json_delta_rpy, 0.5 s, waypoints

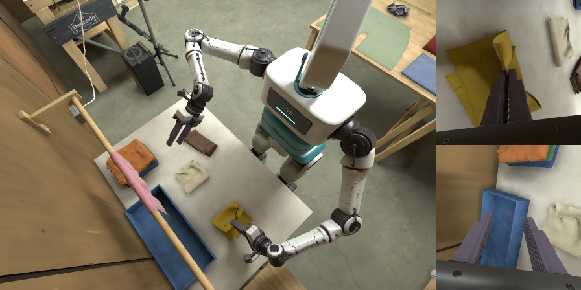R 522 -250 290, 71 2 -70, -70 -3 -71, 50. L 520 154 62, 13 -74 -66, -10 -68 73, 3. Base. Camera 611 214 1152, -24 -35 -91, -78 62 -4

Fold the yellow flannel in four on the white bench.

{"right": {"position": {"x": 0.0, "y": 0.0, "z": -0.1}, "rotation": {"roll": -0.1, "pitch": -0.1, "yaw": 0.0}}, "left": {"position": {"x": -0.4, "y": 21.5, "z": -29.1}, "rotation": {"roll": -6.0, "pitch": -1.0, "yaw": -1.1}, "grip": 0.00}}
